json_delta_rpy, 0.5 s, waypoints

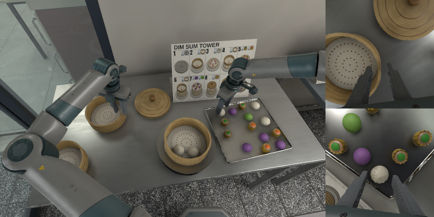R 647 -36 51, 0 0 -100, -67 74 0, 57. L 603 459 96, 0 0 -100, -31 -95 0, 34. Base. Camera 122 256 802, 57 1 -82, 0 -100 -1

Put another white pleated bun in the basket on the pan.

{"right": {"position": {"x": 0.7, "y": 0.2, "z": -31.5}, "rotation": {"roll": -0.1, "pitch": 0.2, "yaw": 0.0}, "grip": 0.38}, "left": {"position": {"x": 0.4, "y": 0.3, "z": -0.3}, "rotation": {"roll": 0.1, "pitch": 0.2, "yaw": 0.2}}, "base": {"forward": 0.1, "left": -0.2, "turn_left": 0.1}}
